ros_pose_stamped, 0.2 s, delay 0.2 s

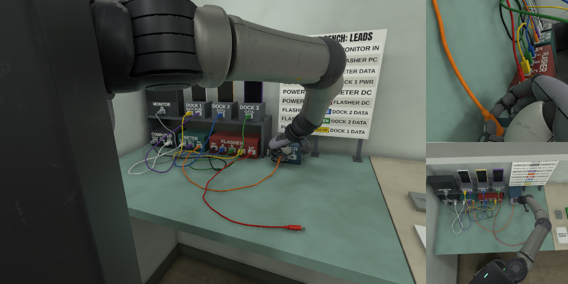R 464 -501 18, 28 -20 -94, 58 81 0, 2, tips 14 27 91, 16 44 92, 5 38 53, -8 36 47. Base. Camera -260 -170 362, 94 -13 -33, -16 -99 -5
pose: {position: {x: 0.4642, y: -0.5006, z: 0.0178}, orientation: {x: 0.300, y: 0.938, z: -0.053, w: 0.166}}
gripper: {position: 0.0019}
thumb: {thumb_x: 0.0145, thumb_y: 0.0265, thumb_z: 0.0907}
index: {index_x: 0.0159, index_y: 0.0440, index_z: 0.0918}
middle: {middle_x: 0.0053, middle_y: 0.0380, middle_z: 0.0525}
ring: {ring_x: -0.0084, ring_y: 0.0361, ring_z: 0.0470}
base: {forward: 0.0000, left: 0.0000, turn_left: 0.000}

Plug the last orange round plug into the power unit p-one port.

pose: {position: {x: 0.4681, y: -0.5035, z: 0.0213}, orientation: {x: 0.300, y: 0.938, z: -0.054, w: 0.166}}
gripper: {position: 0.0005}
thumb: {thumb_x: 0.0148, thumb_y: 0.0366, thumb_z: 0.0862}
index: {index_x: 0.0179, index_y: 0.0341, index_z: 0.0853}
middle: {middle_x: 0.0052, middle_y: 0.0380, middle_z: 0.0525}
ring: {ring_x: -0.0083, ring_y: 0.0361, ring_z: 0.0469}
base: {forward: 0.0001, left: 0.0000, turn_left: 0.000}
